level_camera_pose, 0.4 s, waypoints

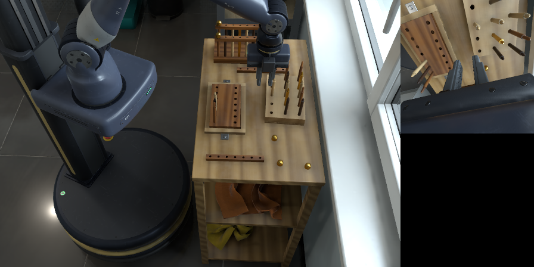R 153 850 817, 0 100 0, 100 0 -6, 22. Base. Camera 992, -3 80 60, 100 4 0
R538712454500600500600500494022 B500500500

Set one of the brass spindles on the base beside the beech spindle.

R557716455500600500600500494022
